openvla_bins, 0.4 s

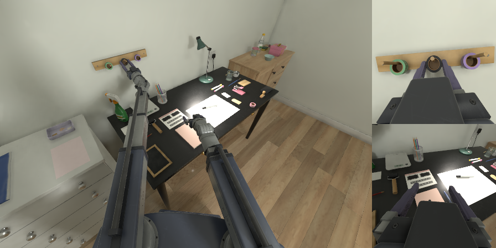R 33 -43 827, -21 -30 93, 97 -17 16, 80. L -404 -408 918, -61 -74 28, 77 -47 44, 41. Camera 755, 0 -68 -73

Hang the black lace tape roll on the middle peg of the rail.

128 128 128 128 128 128 255 128 128 128 128 128 128 254
